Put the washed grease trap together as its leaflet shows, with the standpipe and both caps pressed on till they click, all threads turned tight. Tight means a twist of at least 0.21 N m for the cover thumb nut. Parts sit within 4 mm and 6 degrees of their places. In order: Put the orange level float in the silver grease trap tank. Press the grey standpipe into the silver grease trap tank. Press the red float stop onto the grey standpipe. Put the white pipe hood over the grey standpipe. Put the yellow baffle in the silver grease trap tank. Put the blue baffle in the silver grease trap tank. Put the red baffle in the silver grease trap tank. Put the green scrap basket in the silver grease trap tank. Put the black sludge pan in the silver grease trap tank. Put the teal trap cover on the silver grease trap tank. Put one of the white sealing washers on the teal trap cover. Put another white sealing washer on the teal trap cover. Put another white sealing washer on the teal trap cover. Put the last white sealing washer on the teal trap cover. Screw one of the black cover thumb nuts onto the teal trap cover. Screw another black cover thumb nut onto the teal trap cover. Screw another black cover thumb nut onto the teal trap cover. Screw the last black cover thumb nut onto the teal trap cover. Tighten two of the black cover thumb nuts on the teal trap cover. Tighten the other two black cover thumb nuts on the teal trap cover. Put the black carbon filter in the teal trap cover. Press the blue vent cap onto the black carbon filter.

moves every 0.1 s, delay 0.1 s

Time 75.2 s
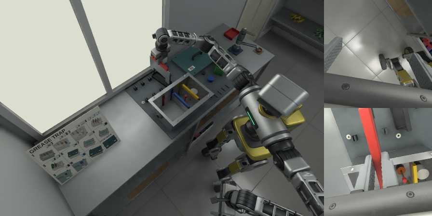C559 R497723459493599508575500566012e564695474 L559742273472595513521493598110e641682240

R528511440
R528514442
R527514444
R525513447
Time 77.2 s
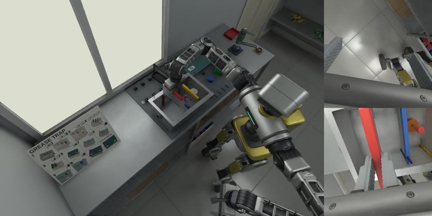C559 R516737416497600504575500566012e560697471 L559742273472595513521493598110e641682240

R505507495504500504500
R504504496
hold
R500499500500500500500
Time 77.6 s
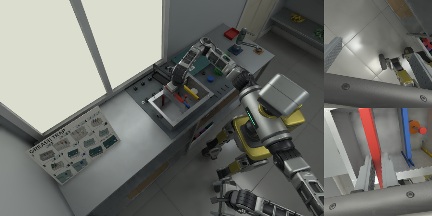C559 R518740415493599507575500566012e560697471 L559742273472595513521493598110e641682240

hold
R500502500
R500517500
R500533500
R500540500
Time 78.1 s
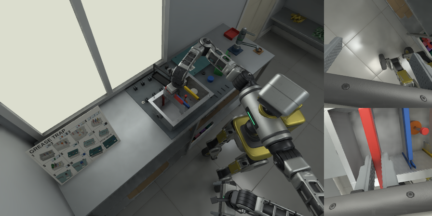C559 R517745415493599508575500566012e560698471 L559742273472595513521493598110e641682240

R500541500
R501541500e500510501
R501539500e498507498
R500531500e497508497
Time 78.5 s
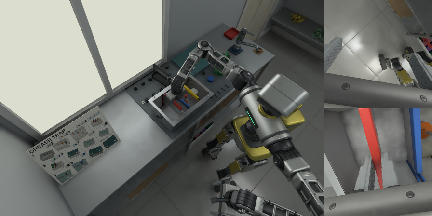C559 R518763415493599508575500566013e560704472 L559742273472595513521493598110e641682240

R500522500
R500511500
hold
R500500500
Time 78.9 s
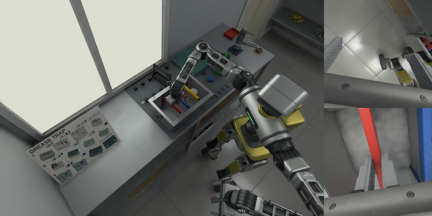C559 R518771415493599508575500566012e559707471 L559742273472595513521493598110e641682240

hold
R500500500500500500514
hold
hold
hold
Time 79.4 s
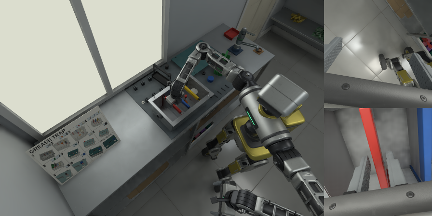C559 R517771415493599508575500566026e559707471 L559742273472595513521493598110e641682240

R501496501
R502476507
R504458516
R509469533
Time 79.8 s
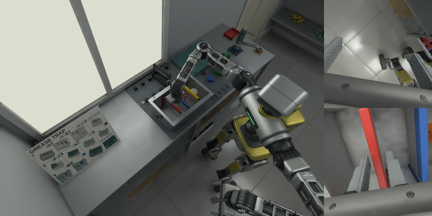C559 R518767416493599508575500566026e560706472 L559742273472595513521493598110e641682240

R512492544
R508502532
R503502512
hold
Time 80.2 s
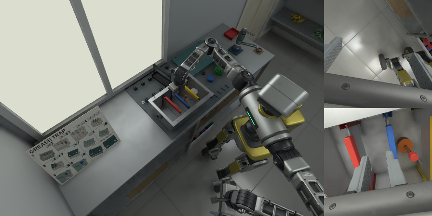C559 R522759430493599507575501566026e572706481 L559742274472595513521493598110e641682240

hold
hold
B500500494
B500500482
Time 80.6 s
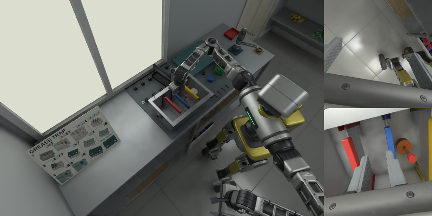C559 R522760431493599508575500566026e572706481 L559742273472595513521493598110e641682240

B500500467
R500500501 L499500501 B500500454
B500500443
R501500501 B500500435
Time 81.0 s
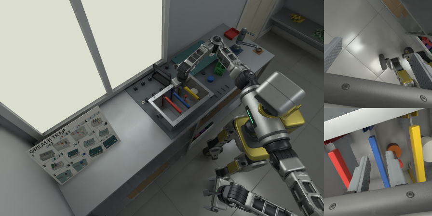C559 R528760440494599508581500559026e583706486 L551742281473595515529493595110e630682240

L500500501 B500500430
B500500427
B500500427
B500500429
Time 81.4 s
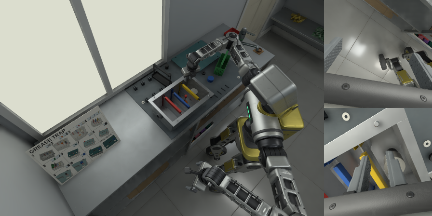C559 R546760461496599509591500541026e609706495 L535742300477595521548493587110e604682244

B500500435
B500500444
B500500455
B500500467
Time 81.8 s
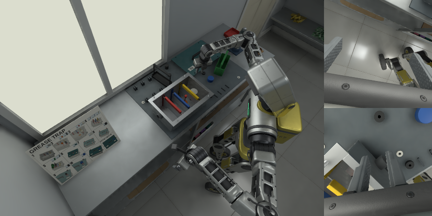C559 R566760477497599510598500522026e635706498 L524742322481595525565493576110e580682253

R499500500 L500499499 B500500481
hold
R499500499 L500500498
hold
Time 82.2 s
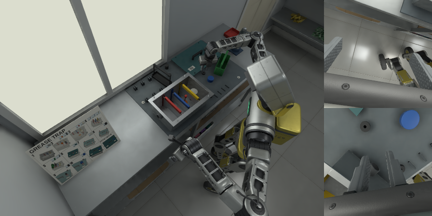C559 R574760482498599510599500515026e644706497 L522742329483595526570493572110e573682257

hold
hold
R511491509500505500516
R524482518500510500500
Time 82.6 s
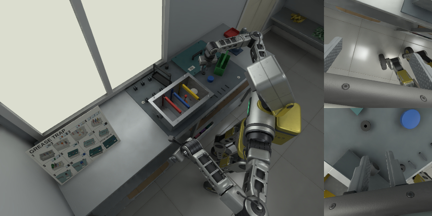C559 R573760481498599510599500516026e643706497 L522742328483595526569493572110e574682256

R534485525500514500500
R539493529500516500500
R540497531500517500500
R540498531500517500500
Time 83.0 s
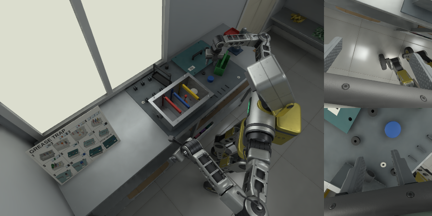C559 R587754491500599510600500496042e658708496 L522742328483595526569493572110e574682256

R540498531500517499500
R540498531500517499500
R540497531500517499500e526510487
R537497528501516500500
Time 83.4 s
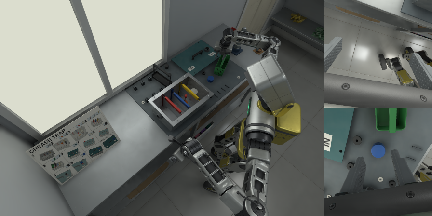C559 R604753505503600509596500471042e673711491 L522742328483595526569493572110e574682256

R523499517501510500500
R509500506500504499500
hold
hold
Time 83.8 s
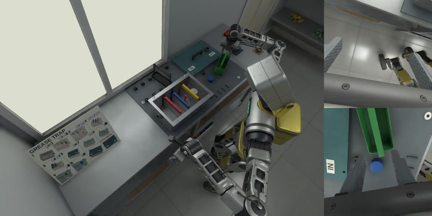C559 R615753513504599509590500456042e679714487 L522742328483595526569493572110e574682256

hold
R505515511
R510531522
R514538526
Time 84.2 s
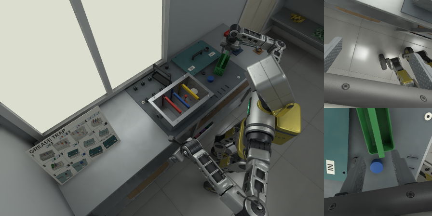C559 R615755514505599509590500456042e680714487 L522742328483595526569493572110e574682256

R513537524
R509535517
R504531509e500501500
R501519503e500502500
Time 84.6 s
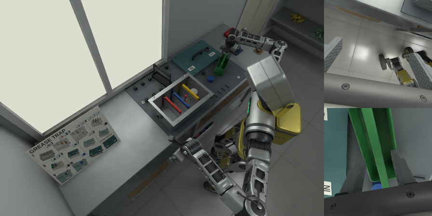C559 R620771524505599509590499456042e681714486 L522742328483595526569493572110e574682256

R500507501e500501500
Re501502499
hold
hold
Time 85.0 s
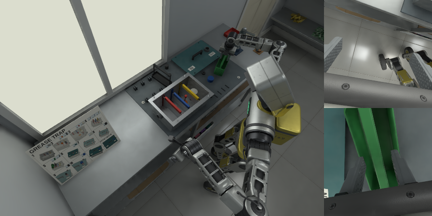C559 R621776525505599509590500456042e681714486 L522742328483595526569493572110e574682256

R500500500500500500464
hold
hold
hold
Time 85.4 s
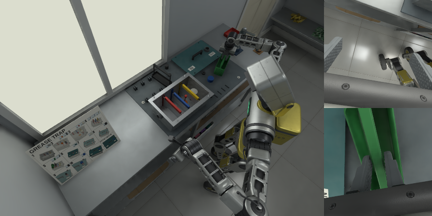C559 R621776525505599509590500456013e681715486 L522742328483595526569493572110e574682256

hold
hold
R497473500500498500500
R492447500500496500500
R482439498500491500500
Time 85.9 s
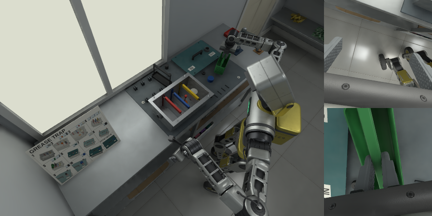C559 R620768525504599509591500458013e681714486 L522742328483595526569493572110e574682256

R471444498500484500500
R460452498500477500500
R452461496500473500500
R447470493501470500500
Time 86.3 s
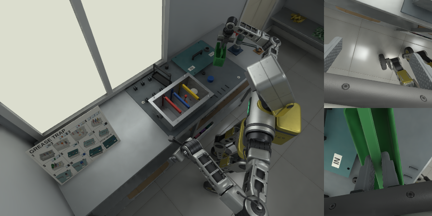C559 R606746524502600510599500484013e671711491 L522742328483595526569493572110e574682256

R446477491500468500500
R447483490500467500500
R449487488500467501500
R451491486500467501500e463487502
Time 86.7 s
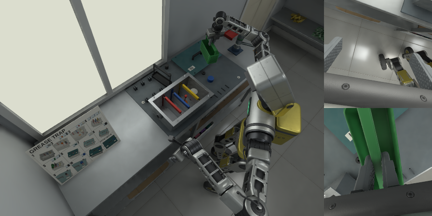C559 R583736520497600509595500532013e652706497 L522742328483595526569493572110e574682256

R453494485501467500500
R455495483501467500500
R456496480500467500500
R458496479500467501500
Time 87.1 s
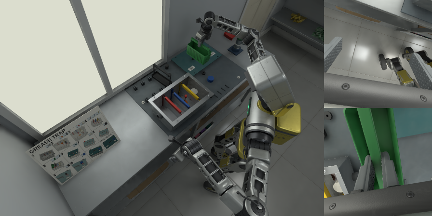C559 R563734513493600507568500573013e636701497 L522742328483595526569493572110e574682256

R460496478500467501500
R462496476500467500500
R464496474500467500500e468492489
R466496471500467500500e471492488
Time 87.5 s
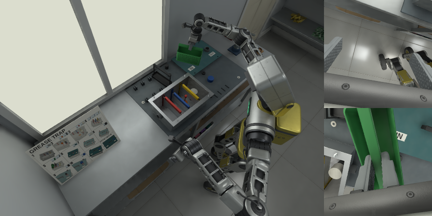C559 R545732503490600502525500597013e621699494 L522742328483595526569493572110e574682256

R468495470500467501500e471494487
R470496469500467501500
R472497468500467500500
R473496465500467500500
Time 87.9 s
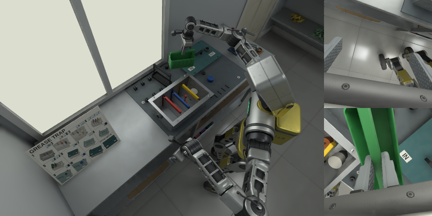C559 R531731490490599497475500597013e608696488 L522742328483595526569493572110e574683256

R475496463501467500500
R478496462501468501500
R479496460500468501500
R481496459500467500500e476494477
